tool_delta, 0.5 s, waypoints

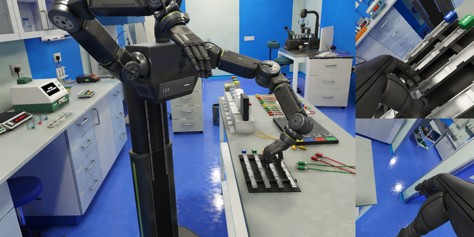R 33 132 759, 0 100 0, 67 0 -74, 81, tips 13 -10 103, 18 89 104, 3 90 105, -11 90 102, -24 88 86. L 342 584 1078, 0 100 0, 100 0 -7, 29, tips 13 -19 104, 20 -60 105, 5 -60 105, -8 -34 55, -18 -33 50. Base. Camera 614, -2 32 95, 100 6 0

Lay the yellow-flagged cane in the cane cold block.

R500500500500500500500 L500500504500500500496t500497500i500503500m500503500r500500500l500500500 B500500500
